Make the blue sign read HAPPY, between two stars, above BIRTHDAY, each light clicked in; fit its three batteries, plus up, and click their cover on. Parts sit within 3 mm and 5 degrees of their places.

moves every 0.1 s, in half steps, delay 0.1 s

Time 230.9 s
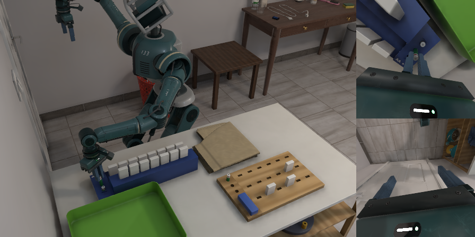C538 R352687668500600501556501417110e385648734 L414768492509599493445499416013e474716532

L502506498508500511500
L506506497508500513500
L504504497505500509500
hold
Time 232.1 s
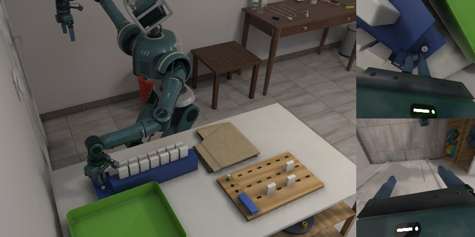C538 R352687668500600501556501417110e385648734 L415775491500600500445500416013e478719532

hold
hold
L500496500
L500474500
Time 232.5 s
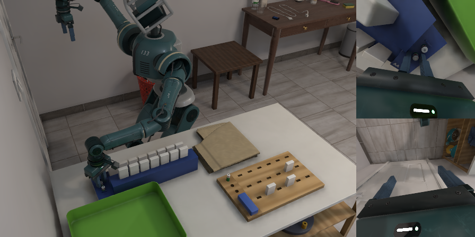C538 R352687668500600501556501417110e385648734 L415776491500600500445500416022e478719532

L500448500
L500420500
L502400500
L514394500
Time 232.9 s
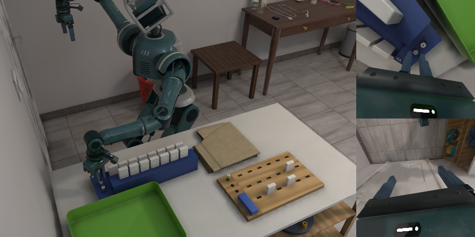C538 R352687668500600501556501417110e385648734 L415765491500600500445500416020e478715531

L533400503500500500506
L563430504
L590464506
L606488508
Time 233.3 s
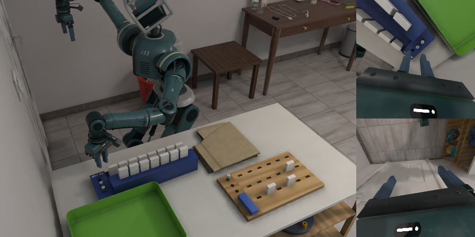C538 R352687668500600501556501417110e385648734 L420746492499600500445499416025e485708529

L609500510
L611504509
L609504510
L606506508
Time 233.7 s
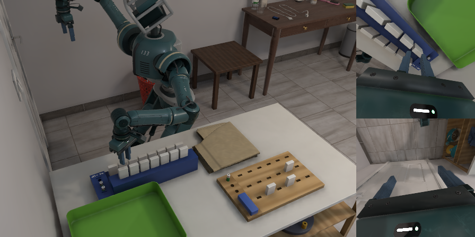C538 R352687668500600501556501417110e385648734 L446744494499600499446499416026e509708530

L608506508
L609504510
L609504510
L611504509500500498500
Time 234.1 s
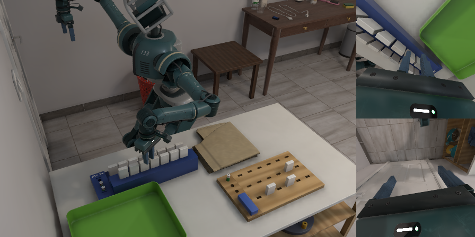C538 R352687668500600501556501417110e385648734 L470745496499600500445499416026e531702538

L608504508
L608504508e563470557
L611504509e560476562
L611504509
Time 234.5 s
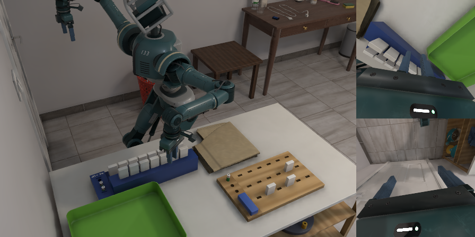C538 R352687668500600501556501417110e385648734 L494746498500600500445500416026e547694550

L608504508
L609504510
L609504510e532488552
L611504509e527494546
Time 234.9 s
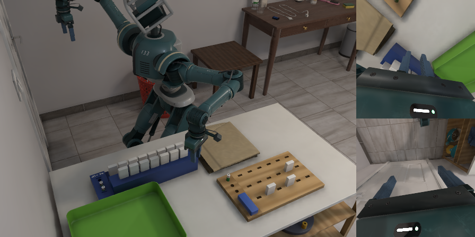C538 R352687668500600501556501417110e385648734 L518747500500600500445500416026e558689564

L608506508e523496543
L604516508e520502537
L596532507
L572562505
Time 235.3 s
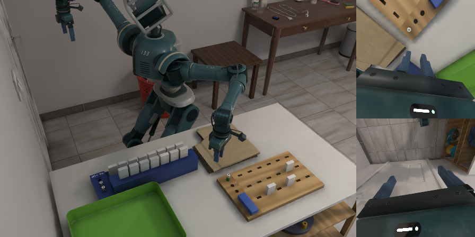C538 R352687668500600501556501417110e385648734 L542749502500600500445500416026e563689574

L543586503
L516582502
L504562499500500498500e498520490
L500534500
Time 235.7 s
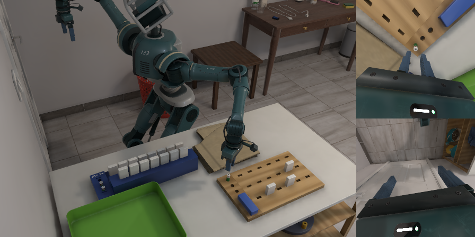C538 R352687668500600501556501417110e385648734 L553763503500600500445500416026e564692575

hold
hold
hold
L498514498
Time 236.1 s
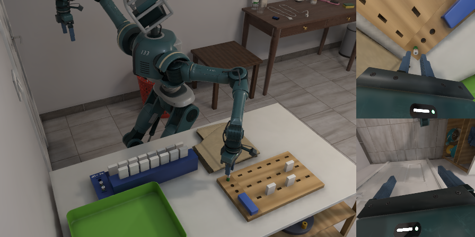C538 R352687668500600501556501417110e385648734 L553769503500600500445500416026e564693574

L498528498500500500493
L500534500
L500530500
L500518500
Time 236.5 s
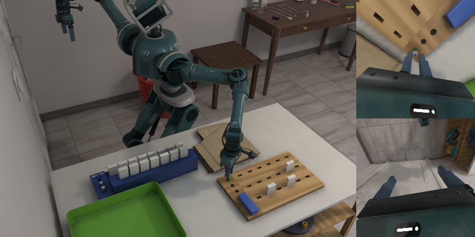C538 R352687668500600501556501417110e385648734 L553774503500600500445500416019e564694573

hold
hold
L500500500500500500481
hold
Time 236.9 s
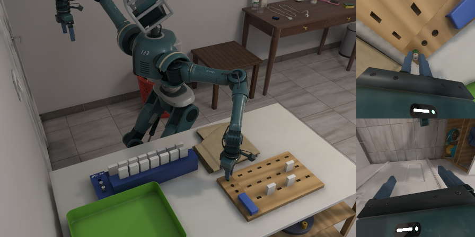C538 R352687668500600501556501417110e385648734 L553776503500600500445500416019e564695572

hold
hold
L500496500
L500476500
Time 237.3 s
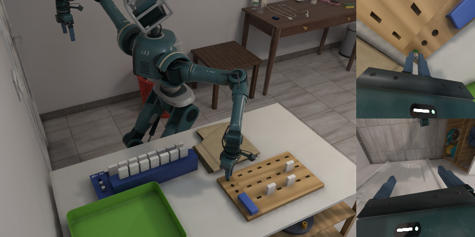C538 R352687668500600501556501417110e385648734 L553776503500600500445500416013e564695572

L500450500e503490510
L500422500e504484514
L500400500e505480517
L494394501
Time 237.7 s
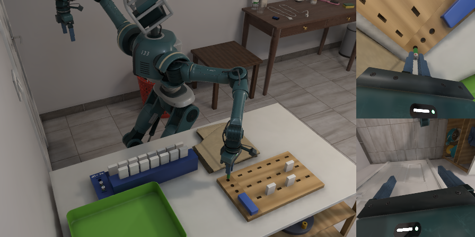C538 R352687668500600501556501417110e385648734 L552766503500600500445500416013e564693575

L484400500
L453418499
L423442498
L404470497e488502472
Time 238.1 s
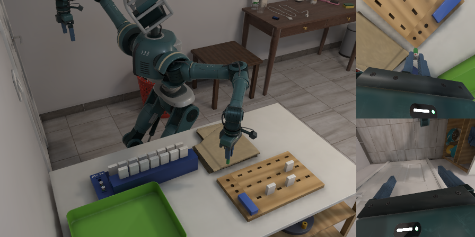C538 R352687668500600501556501417110e385648734 L548744503500600500446500416013e564687576

L394490496
L392500494500500502500
L392502496
L392500496
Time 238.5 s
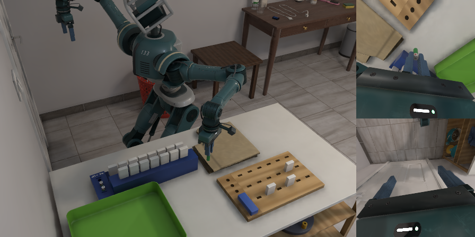C538 R352687668500600501556501417110e385648734 L526740502501600500445500416013e560687568

L392500496
L392500496e458528440
L394500496
L394500496
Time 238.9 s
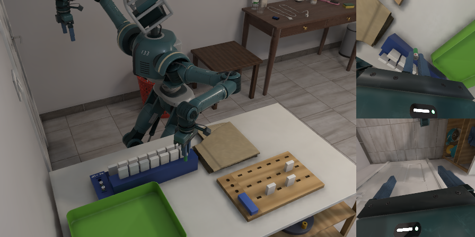C538 R352687668500600501556501417110e385648734 L505740501500600500445500416013e552690556

L392502496
L394500496
L394500496
L394500496
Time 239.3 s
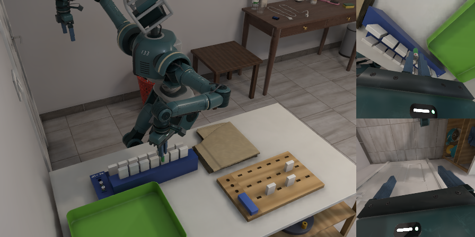C538 R352687668500600501556501417110e385648734 L478740500500600500445500416013e538698543

L394500498
L392500498
L394500496
L392500496e397516477
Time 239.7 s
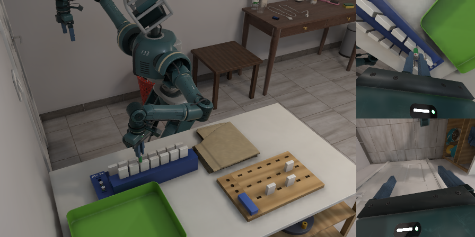C538 R352687668500600501556501417110e385648734 L455740500500600500445500416013e518708533

L392500496e401502485
L392500496e399492491
L394504496e403490499
L402522497500500502500
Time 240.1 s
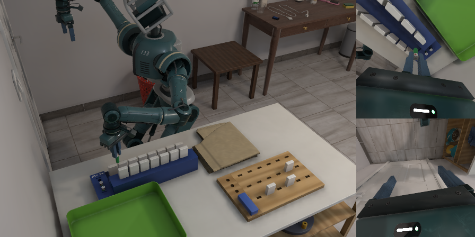C538 R352687668500600501556501417110e385648734 L431740499500600500445500416013e495709529

L411546498
L441574497
L471594498
L492588499
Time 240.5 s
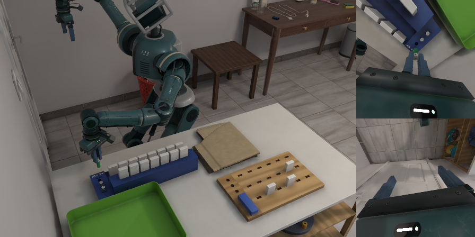C538 R352687668500600501556501417110e385648734 L413749498500600500445500416013e478711531

L500564500
L502534500
hold
hold
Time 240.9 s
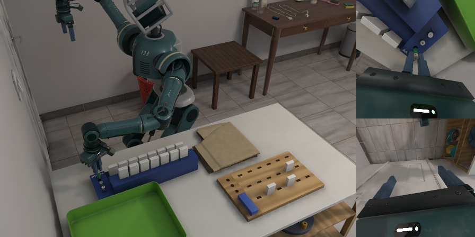C538 R352687668500600501556501417110e385648734 L411764498500600500445500416013e478716532

hold
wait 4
L500508500495500493500
L498516500492500485500
L496516503491500483500
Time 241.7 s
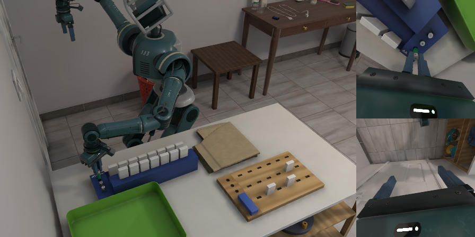C538 R352687668500600501556501417110e385648734 L412765498502600499445500416013e478717532

L496512503492500487500
L496510503
L496508503
L498506502502500502500
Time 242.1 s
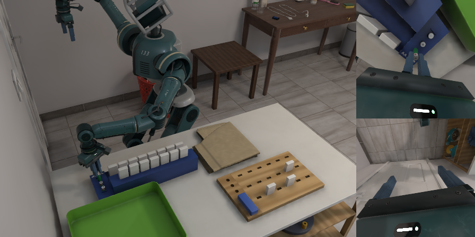C538 R352687668500600501556501417110e385648734 L411767498511599493445500416013e473717533

L498506500505500505500
L502506498508500511500
L506506497508500513500
L504502497505500509500
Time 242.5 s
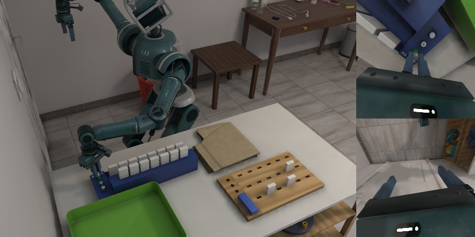C538 R352687668500600501556501417110e385648734 L411769498507600497445501416013e474718533

hold
L500500500
hold
hold
hold
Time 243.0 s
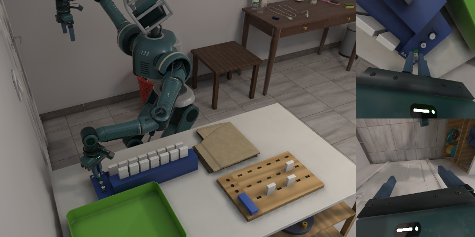C538 R352687668500600501556501417110e385648734 L411769498502600499445501416013e477718532

L500512500500500502500
L502522500501500504500
L502524500
L500522500
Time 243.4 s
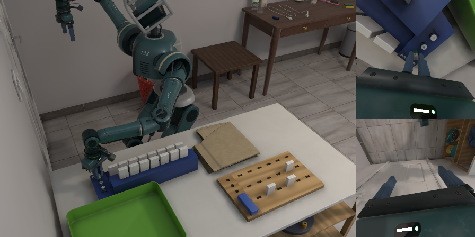C538 R352687668500600501556501417110e385648734 L411772498501600500445500416013e478719532

L500518500
L500512500500500500510
L500506500502500500507
hold
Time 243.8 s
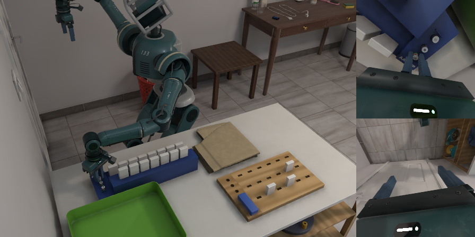C538 R352687668500600501556501417110e385648734 L412776498501600500445500416020e478721533

hold
L500496500
L500474500
L500446500
